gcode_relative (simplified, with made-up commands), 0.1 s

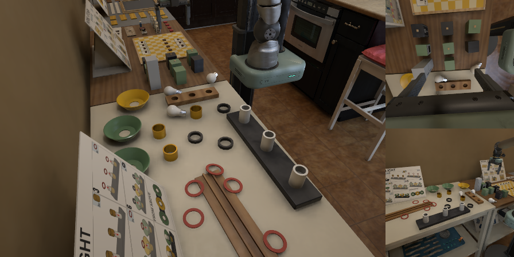R -9 -417 1073, 0 0 -100, -2 100 0, 110. Base. Camera 1051 -658 1424, -73 21 -65, 30 95 -3

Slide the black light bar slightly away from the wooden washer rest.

G91 G1 X23.9 Y5.6 Z-4.5 A-0.1 B0.0 C2.9 S70.0
